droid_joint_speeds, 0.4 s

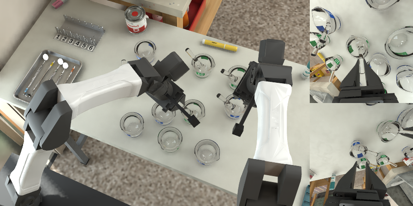R joints 13 39 59 58 82 22, 538 -150 132, 36 22 -90, 8 96 27, 25. L joints 32 36 77 48 96 100, 482 8 82, 33 -8 -94, -88 34 -34, 12. Camera 53 -174 1041, 38 24 -89, 40 -91 -7

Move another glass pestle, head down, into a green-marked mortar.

[0.00, 0.00, 0.00, 0.00, 0.00, 0.00, 0.66, 0.00, -0.01, 0.01, -0.01, 0.01, 0.01, 0.49]
